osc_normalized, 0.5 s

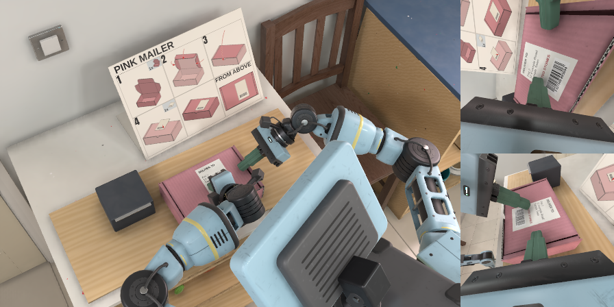R 620 -103 87, 12 83 -55, 99 -14 0, 0. L 615 1 88, 71 -3 -70, -70 4 -71, 0. Base. Camera 41 391 1355, 42 -33 -85, -58 -82 3

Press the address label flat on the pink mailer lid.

[0.000, 0.000, 0.000, 0.000, 0.000, 0.000, 1.00, -0.106, -0.214, -0.001, 0.000, 0.000, 0.000, 1.00, 0.000, 0.000, 0.000]
